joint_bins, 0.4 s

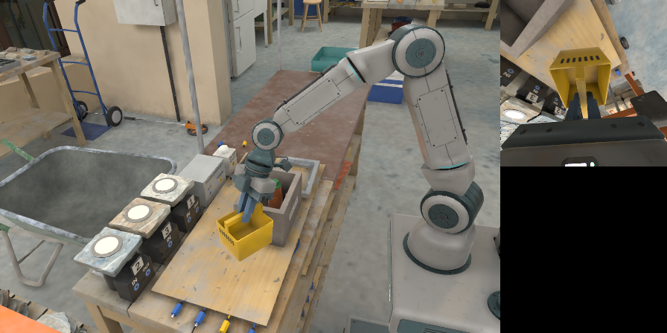R joints 25 19 37 112 9 36 -51, 549 119 227, 24 33 -92, -80 60 1, 11. Torso joints 529. Base. Camera 303 783 867, 26 -78 -57, -96 -28 -6

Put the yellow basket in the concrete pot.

133 101 112 125 133 142 168 0 128 128 128 128
